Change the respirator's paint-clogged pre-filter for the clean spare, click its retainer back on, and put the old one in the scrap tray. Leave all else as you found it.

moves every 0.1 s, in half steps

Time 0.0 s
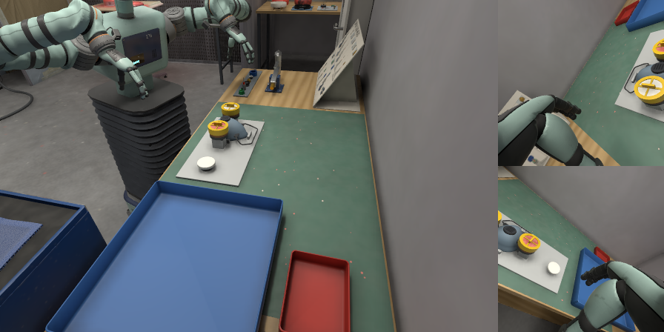C539 R416581438500600500584500446080t513490603i518589604m503590605e324553440 L488589527500600500416500555081t513510603i518411604m503411605e489562610

R498496502 L500498502
B502496502
B507487508
R498500498 B514476515
B520465522
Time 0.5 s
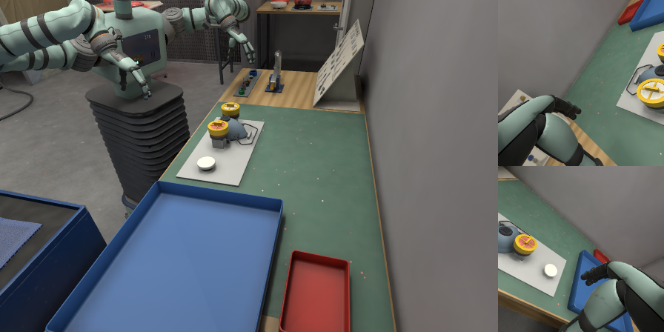C539 R420580433500600500586500448080t513490603i518589604m503590605e327553432 L489589524500600499414500552081t513510603i518411604m503411605e487562607

L496498487 B525457527
B529451531
B531449532
B529451531
B526456528
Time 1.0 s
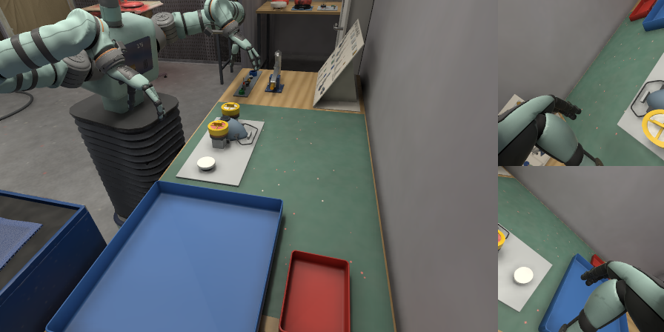C539 R435581407500600501591501459080t513490603i518589604m503590605e342553398 L493589505500600500409500541081t513510603i518411604m503411605e482562590

L498496510 B522462524
B516472517
B509484510
hold
hold
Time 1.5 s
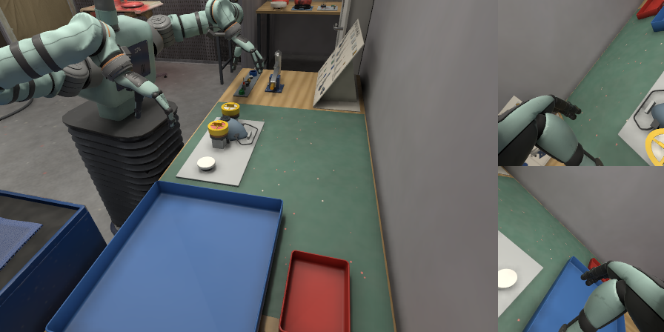C539 R441581399500600500593500463080t513490603i518589604m503590605e351553382 L495589500500600500407500537081t513510603i518411604m503411605e480561583

hold
hold
hold
hold
hold
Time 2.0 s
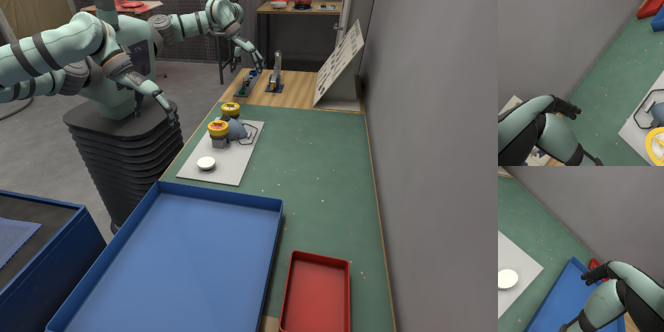C539 R442581399500600500593500463080t513490603i518589604m503590605e351553383 L495589500500600500407500537081t513510603i518411604m503411605e480562582

hold
hold
hold
R504504513500498500500t500504501i500496501m500496500 L490508490498504502500t500496501i500504501m500504500
R513514529500494500500m500495500 L480520474495510503500t500490501i500510501m500510500
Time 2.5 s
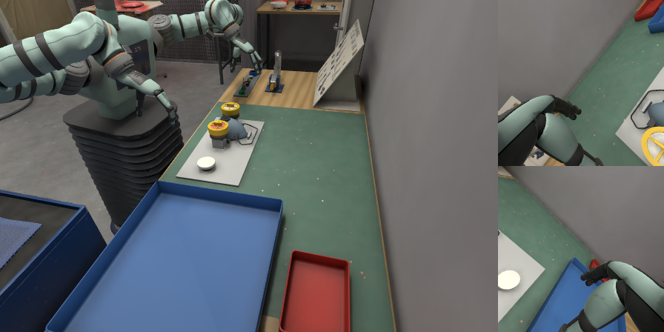C539 R442582401500600500593500464080t513491604i518587605m503588605e352554382 L493591498499600499408499539081t513508604i518413605m503412605e480562582

R523524546500492500500t500504501i500496501m500495500 L471534459493516505500t500489501i500512501m500512500
R530532562500488500500t500505501i500497501m500499500 L458544446489522506500t500487500i500512500m500512500
R534538573500486500500t500501500i500499500m500499500 L451550439487526508500t500489500i500511500m500512500
R536540577500486498500 L450552437487526508500t500489500i500511500m500512500
R536540577500486498500 L452550437487524506500t500487500i500511500m500512500
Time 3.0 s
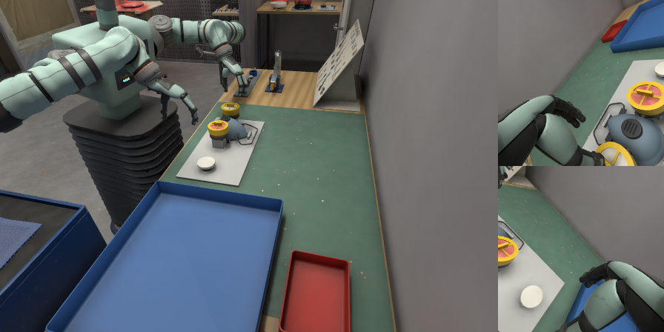C539 R452593419500600500597500475076t513495604i518583606m503585605e369564380 L481604482491599490419499558046t513491605i518432606m503432605e482575573

R536540577500486500500 L453546439487524506500t500488500i500511500m500512500e495572461
R538540577500486500500 L463534455489520506500t500490500i500512500m500512500
R538540577500486498500e574524519 L474522471493512505500t500490500i500513500m500512500
R537538579500484498500e571510524 L486510485496506501500t500490500m500511500
R537534579500484500500e572508528 Lt500490500i500507500m500506500
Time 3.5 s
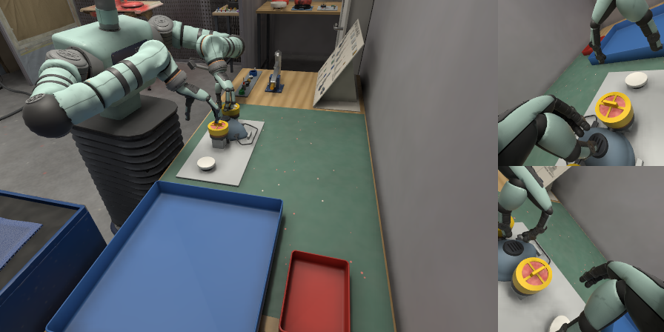C539 R463604440500600499599500489077t513494604i518584605m503584605e391570385 L474612472486598485427500568013t513475605i518449606m503449606e481587565

R536530577500486500500e570508532 Lt500496500m500504500
R533526570500488498500e563504533 Lt500497499i500504499m500502499
R526516553502492498500e544502526 Lt501487496i499509497m500506498
R516510535502494498500 Lt500498500i500500499m500501500
R507502519
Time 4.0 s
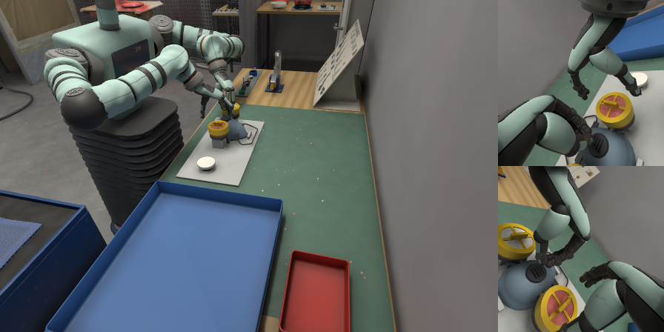C539 R470610455500600500600500498077t513494604i518584605m503584605e405571392 L474612472486598485427500568000t513466604i517454604m503454605e480587565

Li501496501
R498496500500500500500 Li500498501
Lm500499500
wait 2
R498494502 L498496502
L498494502
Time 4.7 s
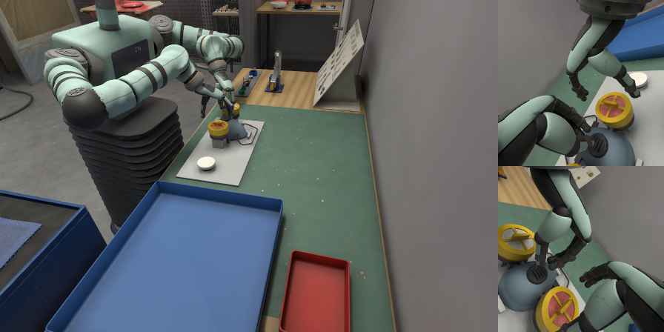C539 R470610455500600500600500498077t513494604i518584605m503584605e406571393 L474612472486598485427500568005t513469605i517451605m503452605e480587565

hold
L498496502
hold
hold
R496510499 L498514500
R496526499 L498528498
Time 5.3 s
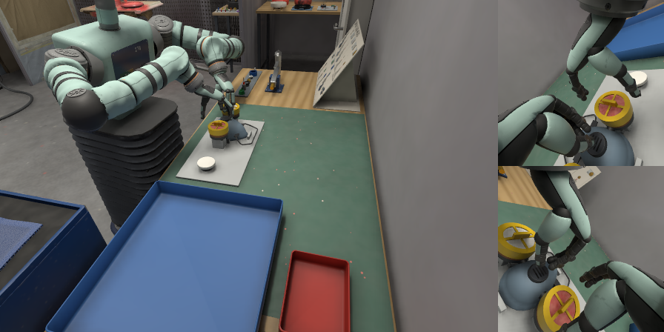C539 R470612455500600500600500498077t513494604i518584605m503584605e406572393 L474614472486598485427500568005t513469605i517451605m503452605e480588565

R498536500 L498532500
R498540500 L498528502
R498532500 L498522502500500502500
R498522502 L498516502
L498518502
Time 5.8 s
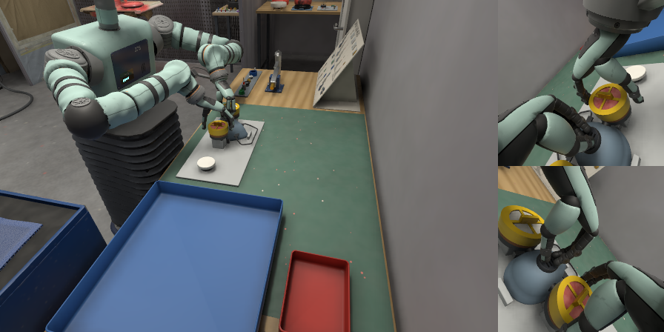C539 R470621455500600500600500498077t513494604i518584605m503584605e405577392 L474619472486598484427501568005t513469605i517451605m504453604e479593566

L498524502
L498524502t500501500m500498502
Lm500498503
hold
R502498500 Lt499502501
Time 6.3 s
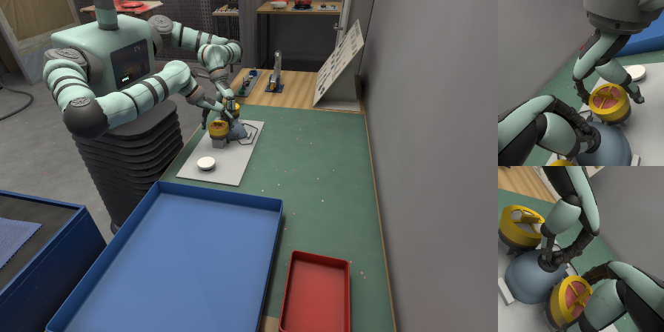C539 R470621455500600500600500498077t513494604i518584605m503584605e405577393 L475619472486598484427501569004t513469604i517451605m504453603e479593566

Lm499497504
Lt499502501m499496505
R502498500
R504498499 Lm499495505
L495524503502500502500m499494505
Lm499493505
Lm499492505
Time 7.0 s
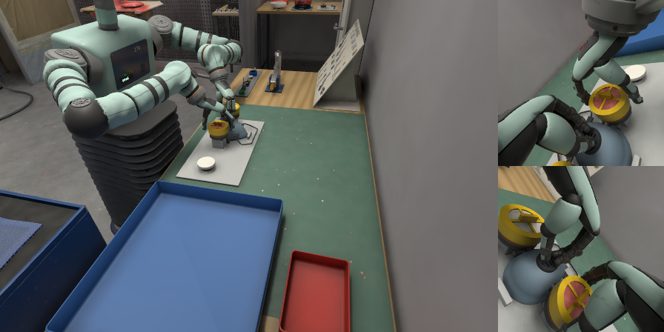C539 R470621454500600500600500498077t513494604i518584605m503584605e405577393 L475619471487598485427501569004t513470605i517451605m503454604e479593566

hold
Rt500506500i500495500m500495500 Lm499491506
Lt499502500m499491506
Ri500496500m500495500 Lm499490506
Rt500505500i500496500m500495500 Lm499489506
R500498502t500505500i500501500m500495500
Rt500503500i500501500m500495500 L497524504m500488507
Rt500510501i500493501m500497500 Lm500487507
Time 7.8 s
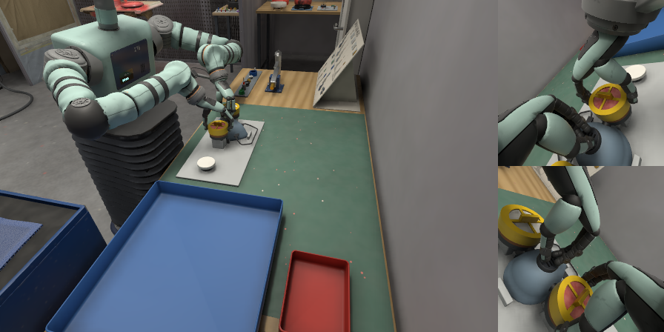C539 R470621454500600500600500498063t513502604i518579605m503578605e405577393 L475619472487598485427501569005t513470604i517451605m504454604e479593566

Rt502531496i499478499m500489499
Rt504549486i499466495m500482497 Lm499486507
Rt505553482i499463494m501480497 Lm499485507
R502494502t505553481i499463493m501479496 Lm499484508
R502488502i499462493
R502484502 Lm499483508
R502480500t505553480 Lm499482508
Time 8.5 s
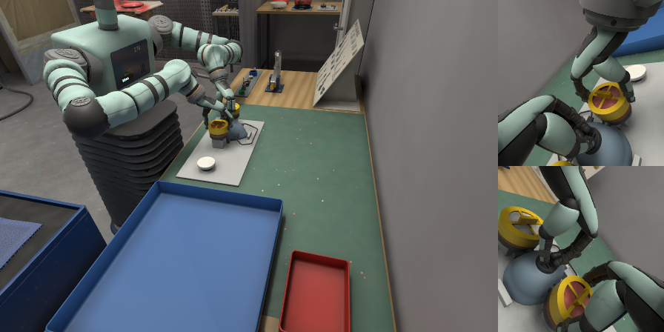C539 R470620455500600500600500498060t513505605i517577605m503577605e405576393 L475619472487598485427501569005t513470604i517451605m504454604e479593566

R500480500 Lt498501501m499481508
R502476500
R502468500 L498518502m498480508
R502462500 L498506502
R500468500e504488503 L498492502m498480508
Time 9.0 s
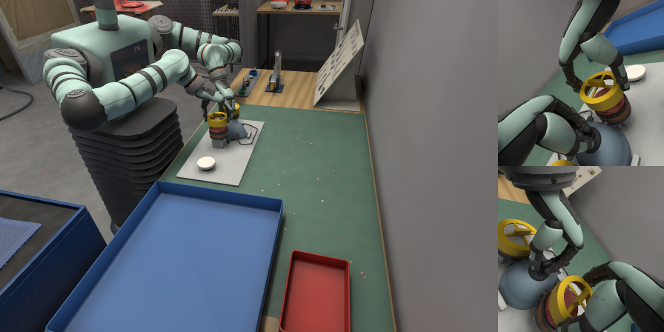C539 R470612455500600500600500498059t513505605i517578605m503577605e406572393 L474618472486598485427500569006t511470605i517451605m503453605e479592566

R500484500 L498482500t501500500
L498482500
R498496502 L498486502t501499499m501504498
Lm501514495
Lm501515494
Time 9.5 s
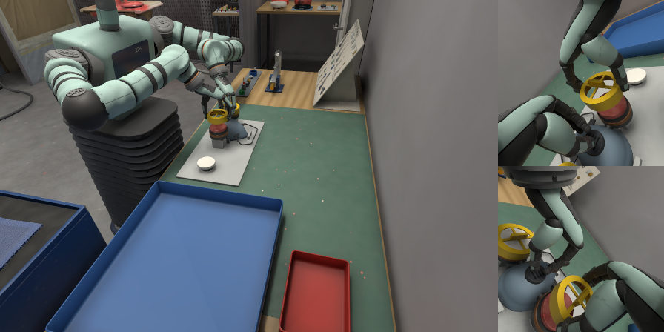C539 R471610455500600500600500498059t513505605i517578605m503577605e406571393 L474615472485598485427499568011t512470605i517451605m503442610e480590565

hold
Lm501504498
hold
R498500500 L498500500m500501499
R496500501 L498500500
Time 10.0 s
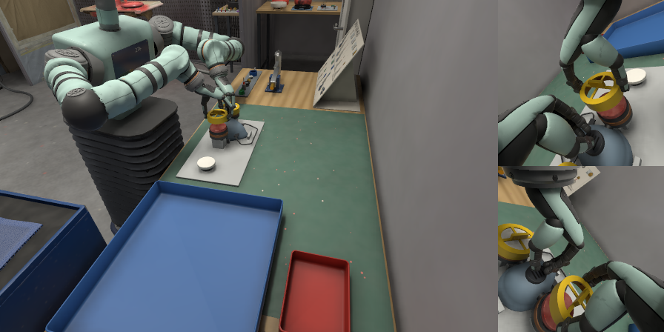C539 R470610455500600500600500498059t513505605i517578605m503577605e406571392 L474615472485598485427499569006t512470604i517451605m504451606e480590565

hold
hold
hold
R507498485 L501492508502500498500t500506500i500494500m500494500
R516498464 L501484516505500495500t500512500i500489500m500488500
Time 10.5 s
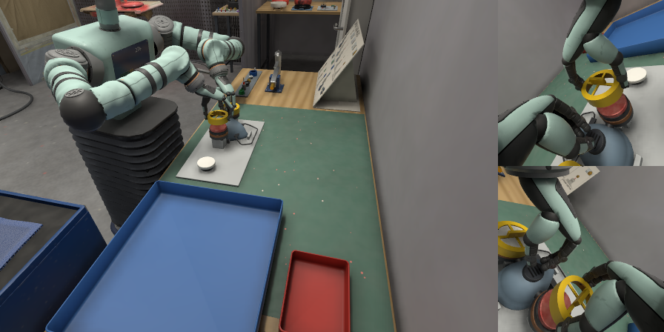C539 R472610452500600500600500498059t513505605i517578605m503577605e405571392 L475615473486598486427499568011t512472604i517449605m503449605e480589566

R528498444e478496486 L502474523508500491500t500517500i500484500m500484500
R537500425e472490483 L504470527508500491500t500519500i500482500m500482500
R541510416 L504474525507500493500t500519500i500481500m500482500
R538526421 L503480519505500495500t500516500i500484500m500484500
R527556446 L500488512
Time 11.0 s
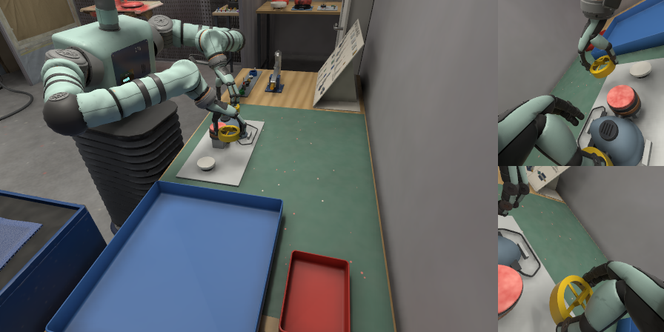C539 R482615432500600500600500498059t513505605i517578605m503577605e398572388 L476609479493599492427501568063t512498605i518423606m503423605e481582569

R513582474 L499494504502500498500
R503584492 L500498502
R498570500
R497548504
R498528502
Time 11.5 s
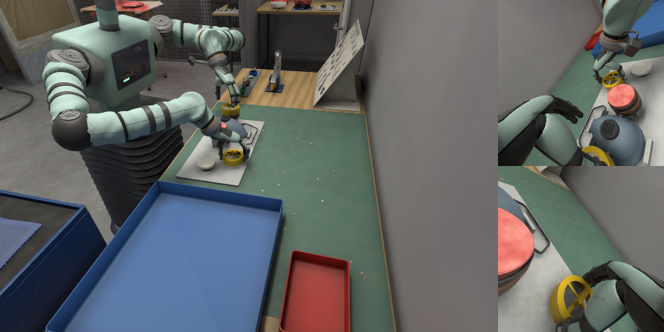C539 R483634430500600500600500498059t513505605i517578605m503577605e398582389 L476609479493600493427500568069t512501604i518420606m503420605e482581569

R498512502
R498502502 L498498502
hold
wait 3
R497496504 L498496502
hold
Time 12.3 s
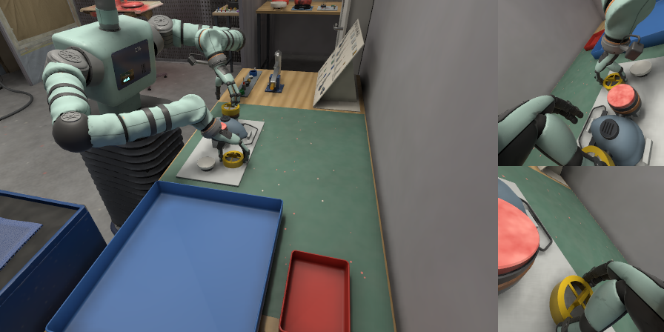C539 R483635430500600500600500498059t513505605i517578605m503577605e397583389 L476609479493600493427500568069t512501604i518420606m503420605e482581569

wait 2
Rt501529495i500480499m501489499
Rt500501500i500499500m500499500
R498498502t500499500i500501500m500501500
Rt500499500i500502500m500502500
Rt501500500i500502500m500502500
Rt500499500i500503500m500503500
Rt501494499i500508499m500508500
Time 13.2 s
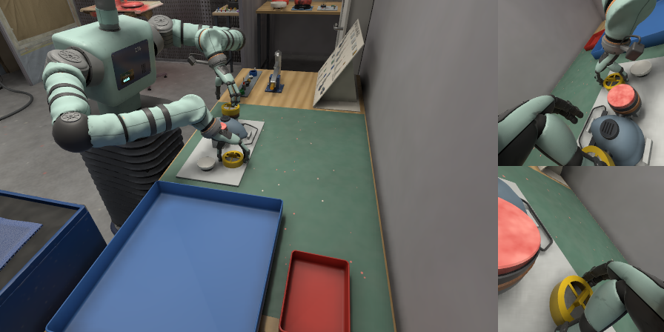C539 R483636430500600500600500498066t513501604i517581605m503580605e397583389 L476609479493600493427500568069t512501604i518420606m503420605e482581569

R500494502t500490499i500508499m500510500
R500480502t500494500m501507500
R498462502t500498500m501502500
R498438500500498500500t500502501i500499501m501498500
R498416502500496500500i500497501m500496500
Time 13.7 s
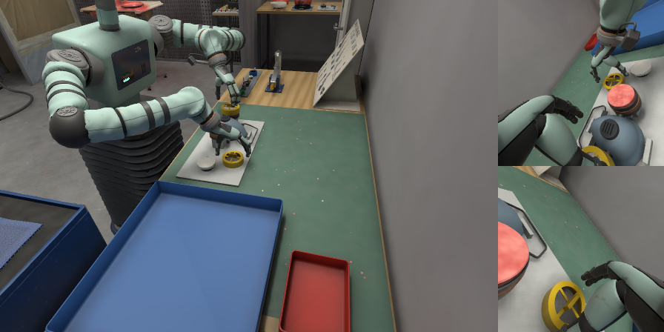C539 R483628430500600500600500499080t513494604i517589604m504588605e397579388 L476609479493600493427500568069t512501604i518420606m503420605e482581569

R492408513500492500500i501496501m500495500
R485412526500488500500t500501500i501496500
R473442554500488502500i500498500e511480506
R463474577500488502500i500500499
R459492584500488500500i500502499
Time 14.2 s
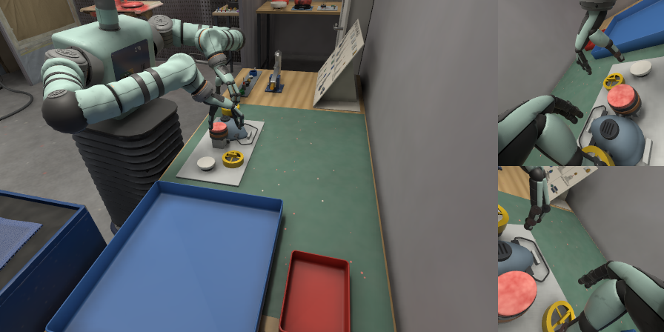C539 R477610441500600500600500508073t513496605i517580607m504583605e399570388 L476609479493600493427500568069t512501604i518420606m503420605e481581569

R458498580500488500500i500503498
R467498561500492500500i500503498
R477498541500494500500i500504498
R488496520i500504498
R495496507i500504498
